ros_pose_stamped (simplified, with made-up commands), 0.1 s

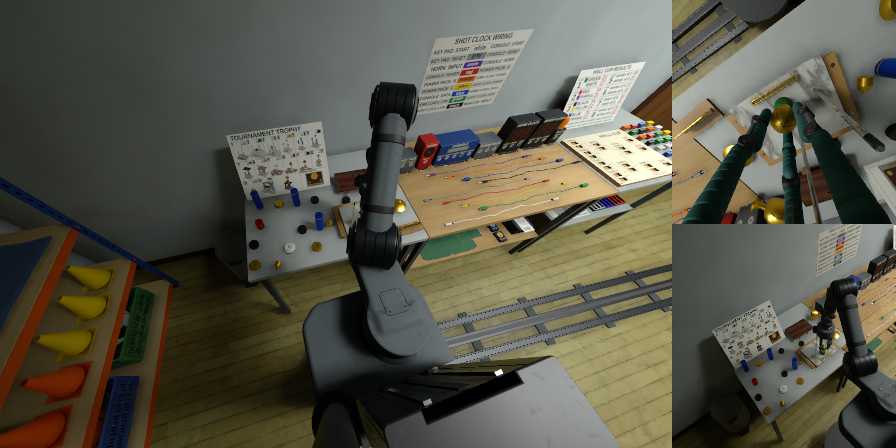R 506 -145 850, 0 0 -100, -16 99 0, 40. Base. Head -17 56. Camera 8 148 1613, 53 -16 -83, -29 -96 0
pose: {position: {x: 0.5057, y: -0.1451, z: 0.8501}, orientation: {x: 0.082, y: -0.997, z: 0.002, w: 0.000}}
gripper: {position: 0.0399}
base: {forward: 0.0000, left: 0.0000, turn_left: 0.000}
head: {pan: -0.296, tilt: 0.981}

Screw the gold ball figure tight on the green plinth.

pose: {position: {x: 0.5057, y: -0.1450, z: 0.8502}, orientation: {x: 0.078, y: -0.997, z: 0.002, w: 0.000}}
gripper: {position: 0.0335}
